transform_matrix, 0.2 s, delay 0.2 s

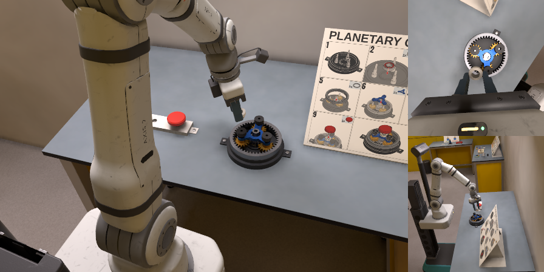R 466 -37 113, 11 -14 -98, -82 -57 -1, 31. Camera -187 -273 710, 64 33 -70, 39 -92 -7
matrix: 0.558 -0.823 0.110 0.466 -0.810 -0.568 -0.144 -0.037 0.181 -0.009 -0.983 0.113; gripper: 0.031

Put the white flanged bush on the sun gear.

matrix: 0.556 -0.821 0.131 0.456 -0.801 -0.571 -0.181 -0.081 0.223 -0.004 -0.975 0.096; gripper: 0.020
